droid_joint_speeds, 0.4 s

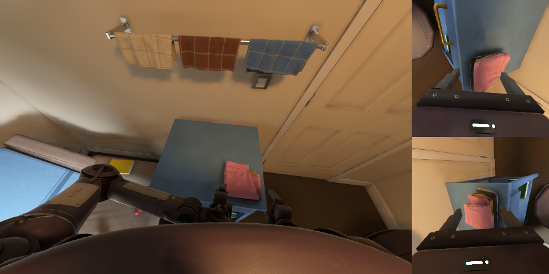R joints -35 71 -62 136 69 -33 -55, 245 -270 140, 69 -10 -72, -71 12 -69, 88. L joints 45 21 -109 121 -4 -83 14, 270 -77 141, 53 -25 -81, 81 -15 57, 97. Torso joints 862. Base. Camera 127 -3 765, 60 -1 -80, -2 -100 0

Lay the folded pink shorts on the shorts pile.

[-0.04, 0.48, 0.04, 0.04, -0.09, 0.01, 0.48, 0.00, -1.20, 0.41, 1.39, 0.23, -0.39, 0.08, -0.86, 0.00, 0.000, 0.000, 0.000, 0.000]
